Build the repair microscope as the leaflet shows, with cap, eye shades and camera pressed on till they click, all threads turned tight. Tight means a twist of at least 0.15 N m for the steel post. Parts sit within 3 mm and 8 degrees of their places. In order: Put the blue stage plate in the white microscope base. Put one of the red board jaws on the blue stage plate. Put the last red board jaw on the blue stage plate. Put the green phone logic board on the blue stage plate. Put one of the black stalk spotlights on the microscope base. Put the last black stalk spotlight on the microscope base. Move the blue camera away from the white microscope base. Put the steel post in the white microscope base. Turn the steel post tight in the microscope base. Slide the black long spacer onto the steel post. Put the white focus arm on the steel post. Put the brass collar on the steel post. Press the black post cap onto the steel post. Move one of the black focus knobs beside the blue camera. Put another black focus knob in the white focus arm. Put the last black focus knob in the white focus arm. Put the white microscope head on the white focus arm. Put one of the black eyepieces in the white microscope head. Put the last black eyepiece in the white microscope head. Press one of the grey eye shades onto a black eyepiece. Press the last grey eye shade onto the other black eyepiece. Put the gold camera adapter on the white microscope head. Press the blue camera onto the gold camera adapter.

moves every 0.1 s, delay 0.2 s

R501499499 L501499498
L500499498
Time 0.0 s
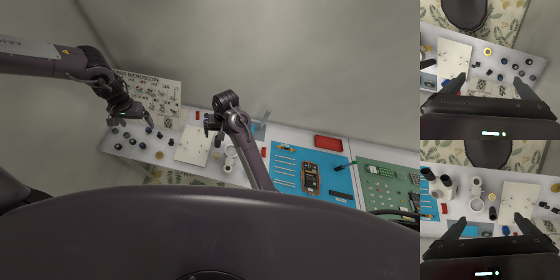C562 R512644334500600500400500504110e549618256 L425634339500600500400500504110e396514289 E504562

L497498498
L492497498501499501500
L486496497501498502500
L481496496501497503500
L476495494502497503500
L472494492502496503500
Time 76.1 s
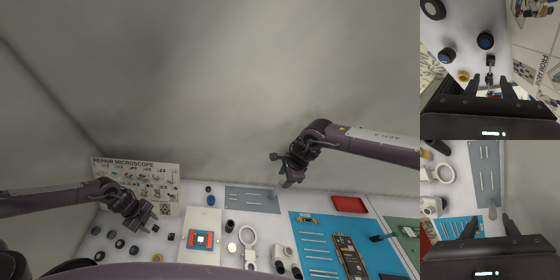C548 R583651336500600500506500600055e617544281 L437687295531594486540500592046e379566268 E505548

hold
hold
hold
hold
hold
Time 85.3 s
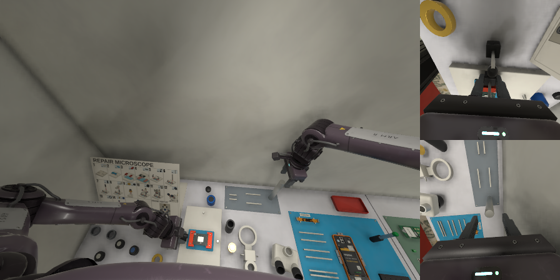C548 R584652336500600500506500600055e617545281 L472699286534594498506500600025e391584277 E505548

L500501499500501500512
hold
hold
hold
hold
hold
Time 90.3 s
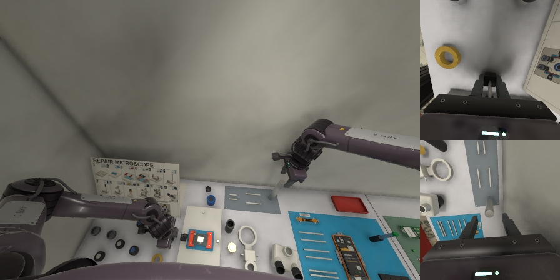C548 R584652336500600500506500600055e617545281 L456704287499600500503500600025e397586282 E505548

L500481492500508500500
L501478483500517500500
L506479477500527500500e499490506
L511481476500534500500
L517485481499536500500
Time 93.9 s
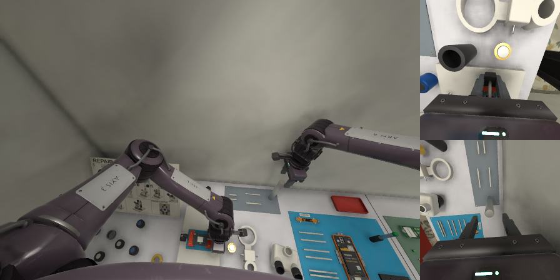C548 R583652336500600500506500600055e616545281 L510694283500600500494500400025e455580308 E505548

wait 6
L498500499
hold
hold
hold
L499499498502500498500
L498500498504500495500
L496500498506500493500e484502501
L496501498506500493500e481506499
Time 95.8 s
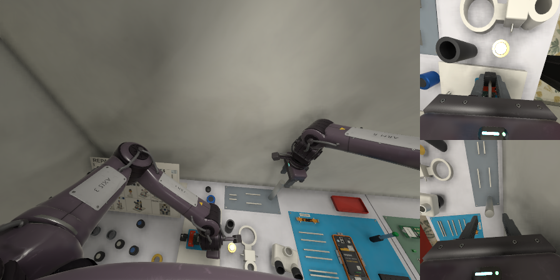C548 R583652336500600500506500600055e616545281 L508695282512599511494512401025e445583307 E505548

Le495505498
L501500501
L502500503
L504501504
L504501503
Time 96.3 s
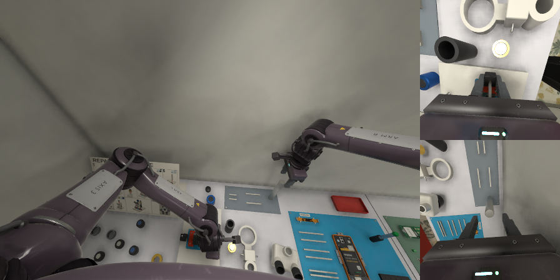C548 R583652336500600500506500600055e616545281 L509696283513598512494512401025e443585306 E505548

L503500503499499501500
L503500504498499502500
L503501503497500503500
L502501502497500505500
L500502501496500505500
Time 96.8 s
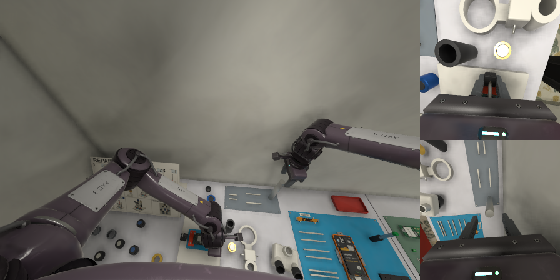C548 R584652337500600500506500600055e617545281 L510696284509599507494508400025e446586306 E505548

L499502500496500505500
L498502499498500503500
L498503499499500501500
L498504499
L499504499
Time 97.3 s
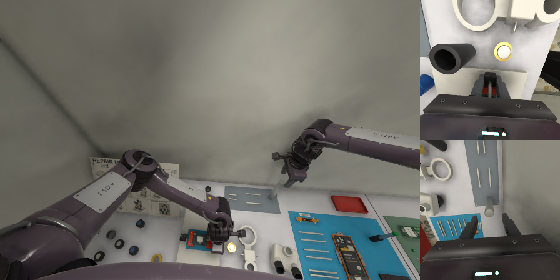C548 R583652336500600500506500600055e616545281 L509698283500600500493500400025e449587305 E505548

L499504499
L499503499
hold
L499501499
hold
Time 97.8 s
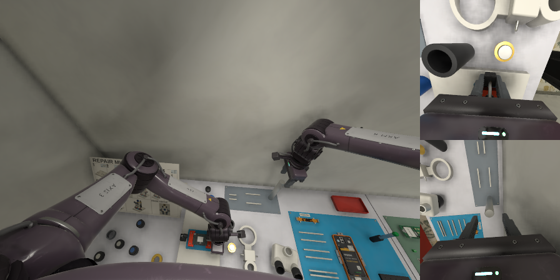C548 R583652336500600500506500600055e616545281 L509700283500600500493500400025e450588304 E505548

hold
R499500499 L499499499
hold
hold
hold
L499500499500500500512
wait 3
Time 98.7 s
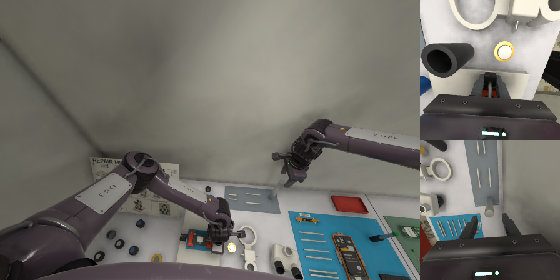C548 R583652336500600500506500600055e616545281 L509699283500600500493500400025e450588304 E505548

hold
hold
L499497500
L499491499
L499484499
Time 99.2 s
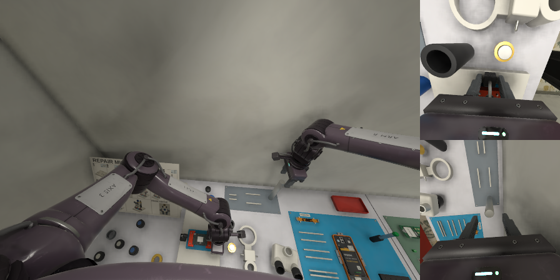C548 R583652336500600500506500600055e616545281 L509699283500600500493500400037e450588304 E505548

L499474499
L498466499
L499463499
L499468502501497500500
L498481509502492500500
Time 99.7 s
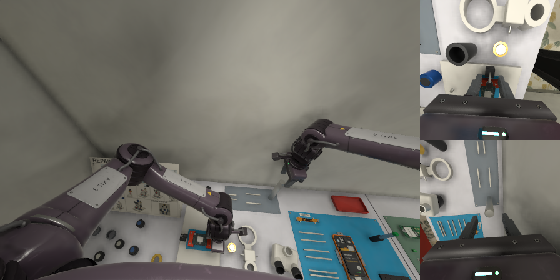C548 R583652336500600500506500600055e616545281 L509684283500600500493500400037e447581308 E505548

L496494520504484499500
L494502533506474496500
L493505541507467494500
L492507544508464493500
L493507545508464492500
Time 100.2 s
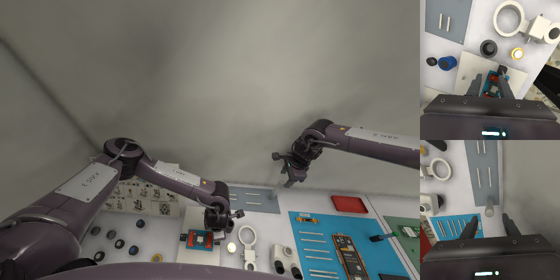C548 R583652336500600500506500600055e616545281 L507681297503600509531508405037e439579308 E505548

L493507545507464490500
L494506544507466489500
L493506540506469489500
L494506535505473490500
L495508528504478492500
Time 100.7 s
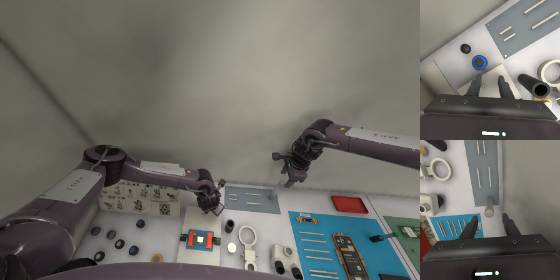C548 R583652336500600500506500600055e616545281 L503685321509596526584507446037e428583304 E505548

L497509518502485494500
L498509508
L499507501501499499500
L500504498
hold
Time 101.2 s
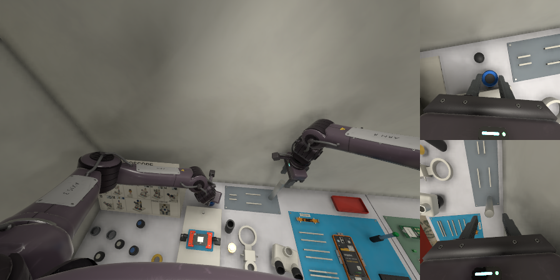C548 R583652336500600500506500600055e616545281 L502690330510594532595501468037e427586302 E505548

L499499499
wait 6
L499499499
L499498499
hold
hold
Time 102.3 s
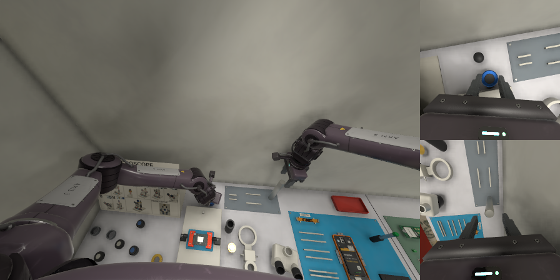C548 R583652336500600500506500600055e616545281 L502690330511594532595501468037e427586302 E505548

hold
L499500499500500500529
hold
hold
hold
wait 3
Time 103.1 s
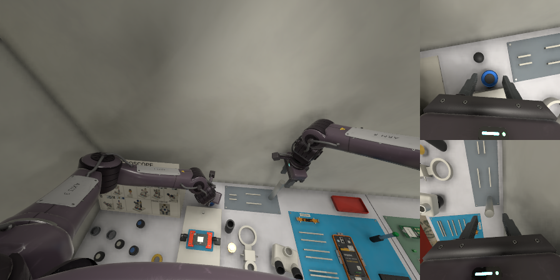C548 R583652336500600500506500600055e616545281 L502690330510594532595501468066e427586302 E505548

hold
L499500499
L499504499
L499510498
L498515498
L498519498
L498520499
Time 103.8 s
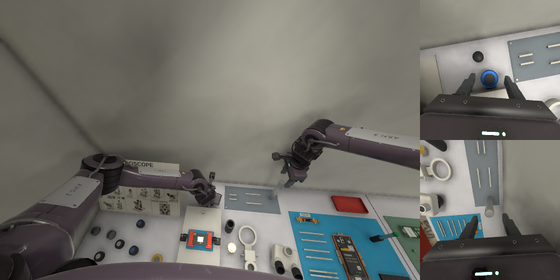C548 R583652336500600500506500600055e616545281 L502695330510594532595501468066e428588301 E505548

L499517499
L499513499
L499508499
L499503499
hold
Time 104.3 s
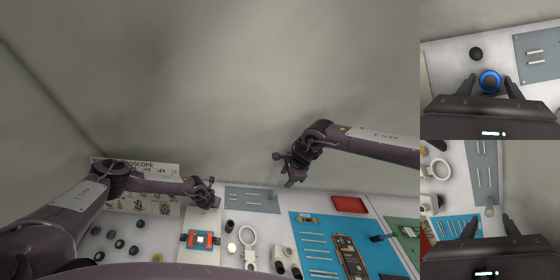C548 R583652336500600500506500600055e616545281 L501703330510594532595501468066e431592300 E505548

hold
L499499499500500499460
L499499499500500499460
L499499499500500500460
hold
L499499500500500500460
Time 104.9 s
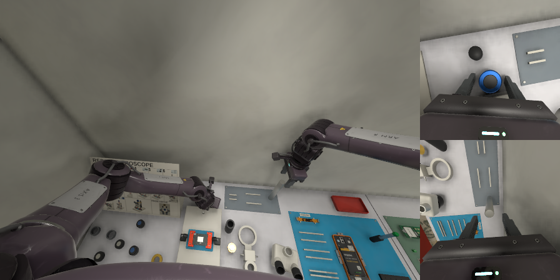C548 R583652336500600500506500600055e616545281 L501703330511594532595500468061e431592300 E505548

L499499500500500500490
L499499500501499500490
L499494499501499500490
L499487498500500500500
L497480497500502500500
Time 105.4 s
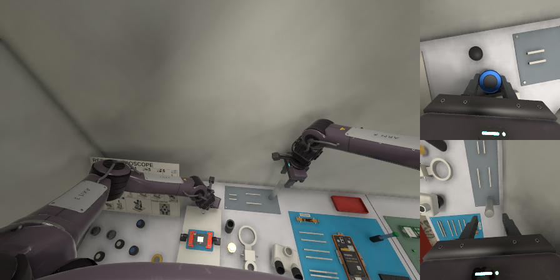C548 R583652336500600500506500600055e616545281 L501702330510594533595501468045e431592300 E505548

L492477494499504500500
L481479486499510501500
L467483476498518502500
L458487469498522501500e460472498
L455489467498523501500
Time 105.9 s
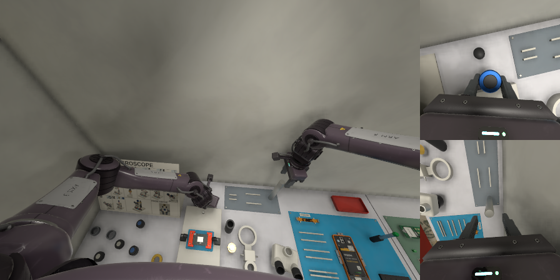C548 R583652336500600500506500600055e616545280 L493692324514595529588501453045e418583300 E505548

L454493466498524501500
L454497466499524500500e454485473
L455501467500524499500e453493462
L454505466500525499500e457495458
L457508469501524499500e467495462
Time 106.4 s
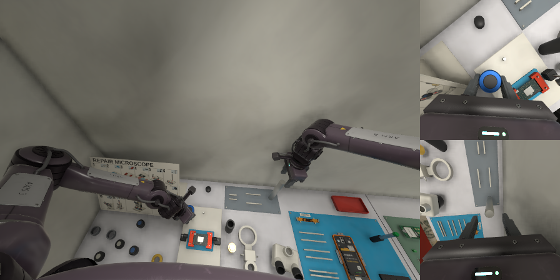C548 R583652336500600500506500600055e617545281 L472689307523595519563500422045e394572288 E505548

L462510472501523498500e476495468
L469512477501520498500e485496478
L477512482501516499500
L486512489501510499500
L494511495500504499500
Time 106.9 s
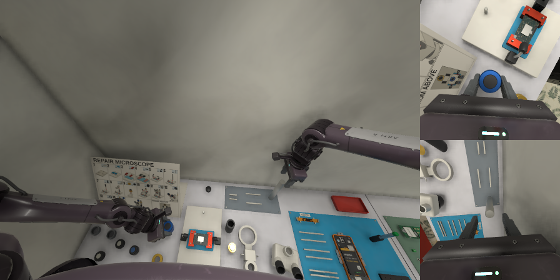C548 R584652337500600500506500600055e617545281 L452694292532594509526500403045e383570273 E505548

L498510497500502500500
L500507499
L500505499
L500503499
L500501499
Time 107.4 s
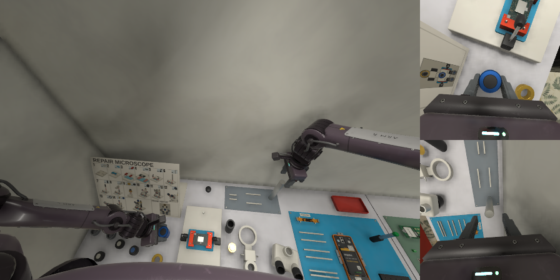C548 R584652336500600500506500600055e617545281 L449700290533594507519501402045e384572274 E505548

L500500499
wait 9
L501499499
hold
hold
hold
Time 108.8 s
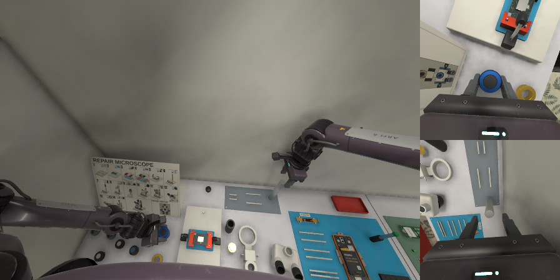C548 R584652336500600500506500600055e617545281 L450700290533594507519501402045e384573274 E505548

L500500499
L500503499
L500504499500500499500
L500504499
L500503500
L500502500
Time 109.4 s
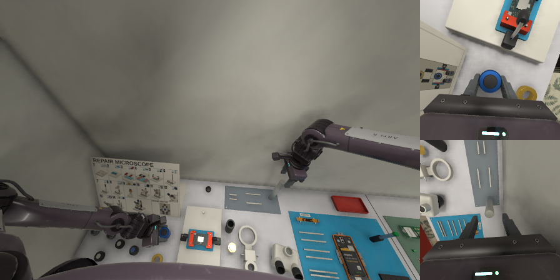C548 R584652336500600500506500600055e617545281 L450702290534594507519501402045e385574274 E505548

L500502499
hold
L500499499
L500498499
hold
hold
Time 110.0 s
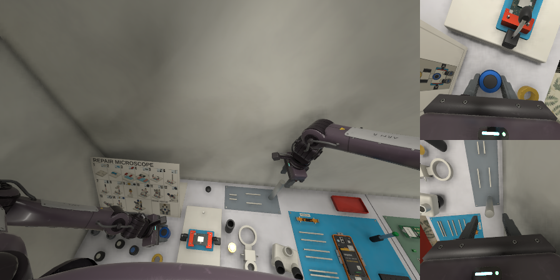C548 R584652336500600500506500600055e617545281 L450703290534594507519501402045e385574275 E505548

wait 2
R500503499500500500497 L500499498
R500508498
R499515498 L500499499
R499521499
R500523499500500500497
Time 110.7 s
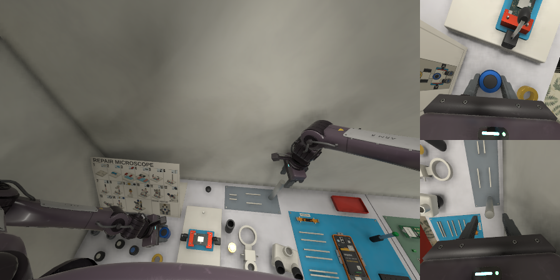C548 R584655336500600500506500600054e616547282 L450703290534594507519501402045e385574275 E505548

R500521499
R500516499501500500497
R500511498
R500505498
hold
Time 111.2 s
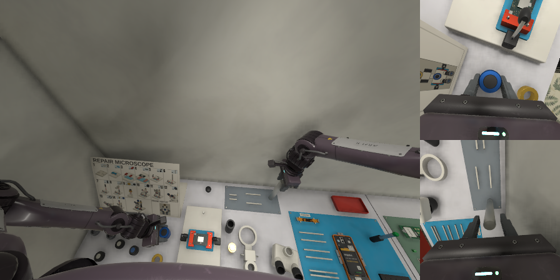C548 R583666336500600500506500600046e614552284 L450702290534594507519501402045e385574274 E505548

hold
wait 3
R501498499
hold
R500499499
hold
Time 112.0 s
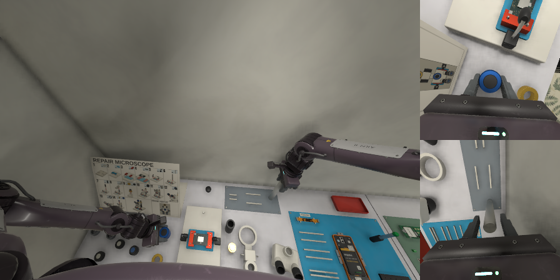C548 R584667336500600501506499600046e614552284 L450703290534594507519501402045e385574274 E505548

hold
R500499499500500500495 L500500499500500500521
hold
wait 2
R500499499500500500495
L500499499
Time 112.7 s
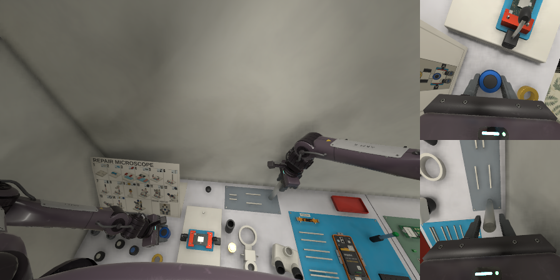C548 R583667336500600500506500600041e614552284 L450703290534594507519500402051e385574275 E505548

R500500499500500500495
hold
R500499498500500500495
hold
R500499499500500500495
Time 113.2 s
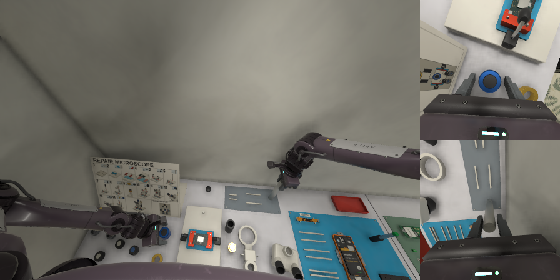C548 R583667336500600500506500600026e614552284 L450703290534594507519500402066e385574274 E505548

hold
hold
hold
R500496499501500500495 L500496499
R500490499 L500490499
R493485497500498500500 L500481499
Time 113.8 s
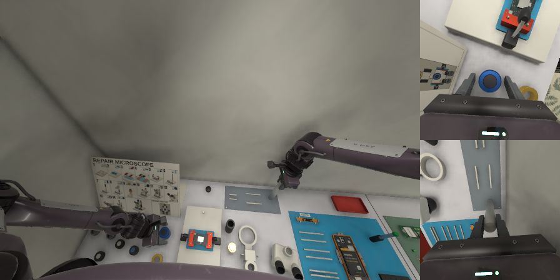C548 R583666336500600500506500600024e614552284 L450702290534594507519500402066e385574274 E505548

R480484494500493500500 L500471499
R464485491500488500500 L497470501499494501500
R450488488500484500500 L492477506497483503500
R443491487500482500500 L487483510496474504500
R442491487500481501500e475496523 L484485513496468505500
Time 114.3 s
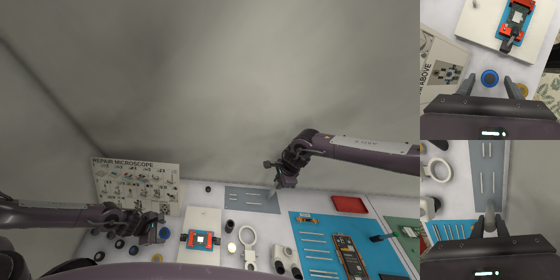C548 R572660333500600500493500600024e611549287 L449690291532594508526500404066e379566268 E505548

R442491486500481501500e471496523 L484485514497464505500
R443491486500481500500e469499523 L484485514499463505500
R444491485500481500500e465499523 L484485514500463504500
R443491485500481501500e461498522 L484485514501463502500
R443491485500481501500 L484485514502463502500
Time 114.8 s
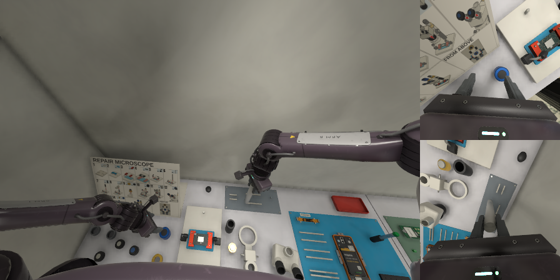C548 R541656325500600500458500591024e595548299 L440682298515597518579500439066e377562263 E505548

R443491485500481500500 L484485513503462501500
R445492486501482500500 L484485513505464501500
R447492487501482501500 L486486512505468500500
R455492488500484501500 L489488510505473499500
R463494490500487501500 L491490507505478500500
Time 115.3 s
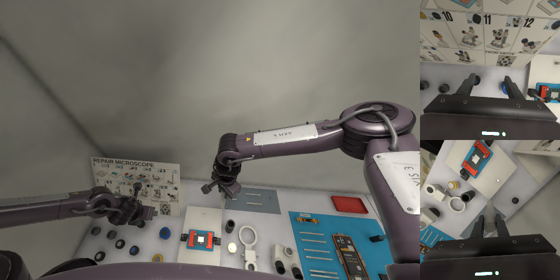C548 R507652317500600501426499567024e571548307 L430673307495596529600502509066e376560261 E505548

R474499493501491500500 L494493505504484500500
R485504495500495500500 L498495503503490500500
R495507497 L499497501501494500500
R500507498
R502506499
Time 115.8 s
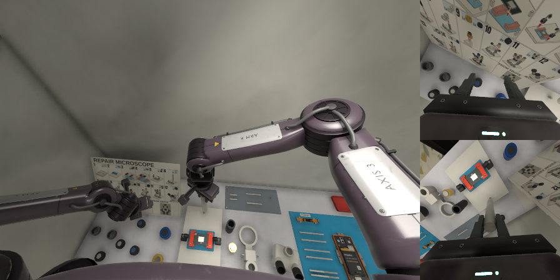C548 R494653313500600500417500556024e559549308 L427670310487594532593500536066e377560261 E505548

R501503499
R501501499
hold
hold
hold
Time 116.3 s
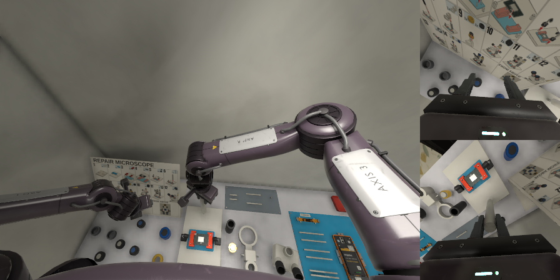C548 R494656313500600500417500556024e558551308 L427670310487594532593500537066e376560261 E505548

hold
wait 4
R500498498501499500500
hold
R501498499500500500500
hold
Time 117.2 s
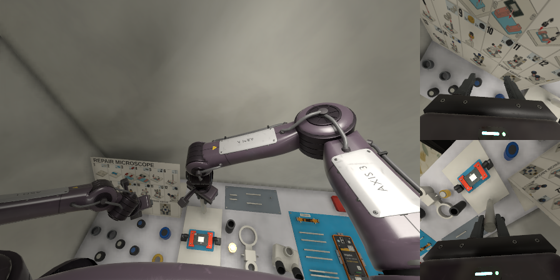C548 R494656313500600501417499555024e558550308 L427670310487594532593500536066e377560261 E505548

hold
hold
hold
R502498498 L502499498
hold
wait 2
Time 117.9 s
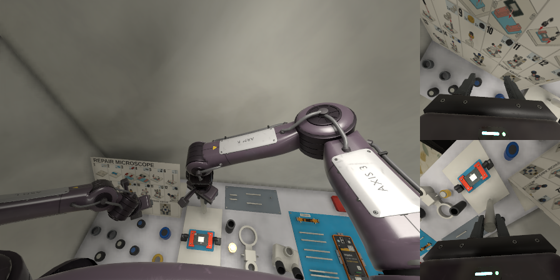C548 R494656313500600501417499555024e559550308 L427670310487594532593500537066e377560262 E505548

R500499498
R500499498499500501500
R500500498498500501500
R501502499
R501504499
R501504499
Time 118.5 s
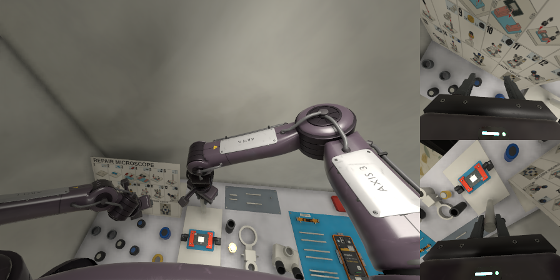C548 R494658313499600499417500555024e559551308 L427670310487594532593500536066e377560262 E505548

R501503498
R501503498
R501503499
R501503499
R501503499
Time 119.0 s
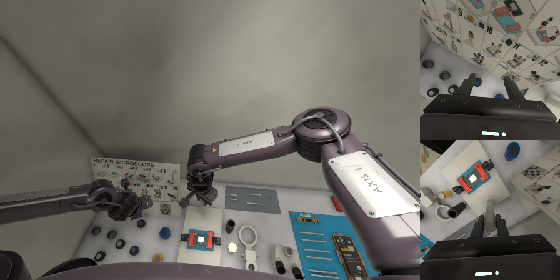C548 R494660313499600499417500555024e558553308 L427670310487594532593500536066e377560262 E505548

R501503499
R501498499
R501497499
hold
hold
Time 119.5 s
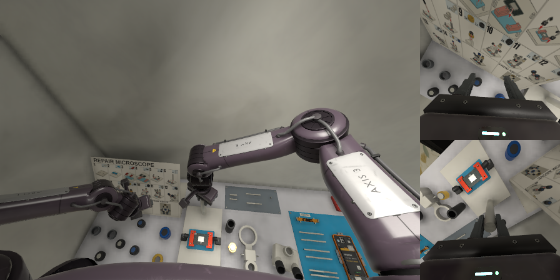C548 R494661313499600499417500555024e558553308 L427670310487594532593500536066e377561262 E505548

hold
hold
R501496499
R501495499500504500500
R501497498500524500500
R501499498500544500500
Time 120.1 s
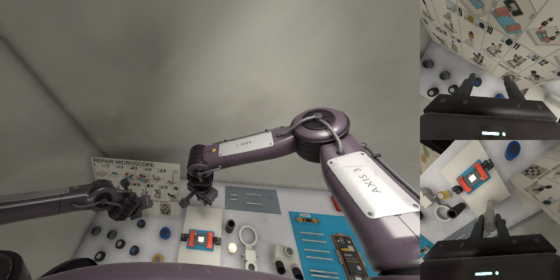C548 R494660313499600499421500561024e558553308 L427670310487594532593500536066e377560262 E505548

R501499499500553500500
R501498499500556500500
R501498498500556501500
R501498499501556501500
R501499499500555500500e500509498
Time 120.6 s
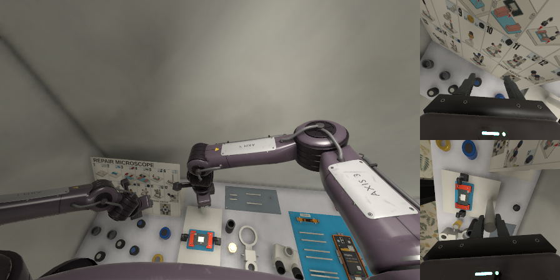C548 R494660313498600500501500600024e562562307 L427670310487594532593500536066e377560261 E505548

R501498499500555500500e498504499
R501498499500556500500e497499500
R501498499500556500500e496495501
R501498499501556500500e495497501
R501498498501556500500e496498500
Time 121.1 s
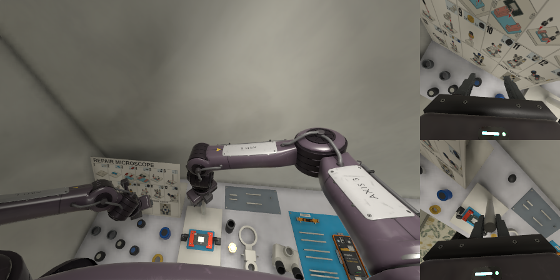C548 R494660313499600501587500549024e562564306 L427670310487594532593500536066e377560261 E505548

R501498498501556500500e497501500
R501498499500556500500e496499500
R501499499500556500500e496498500
R501498499501555500500e497499500
R501498498501555500500e497498500
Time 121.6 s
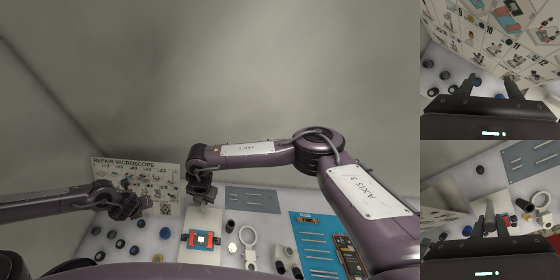C548 R494661313501600502579500438024e561564306 L427670310487594532593500536066e377560262 E505548

R501498498500556501500e498500500
R501498499500556501500e498499500
R501498499500556501500e498500500
R501498499500556501500e499500500
R501498499501556501500e499499500
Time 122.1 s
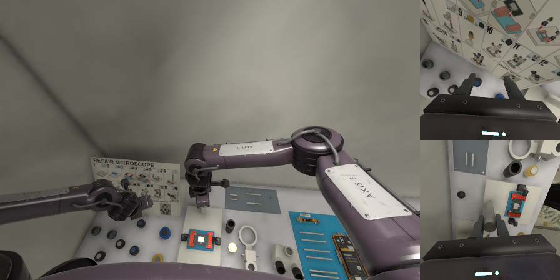C548 R494661313502600500484500401024e560564306 L427670310487594532593500536066e377560262 E505548

R501498499501556500500e500500500
R501498499500556501500
R501499499500556501500e503509498
R501499499501552500500e500503499
R501498498500532500500
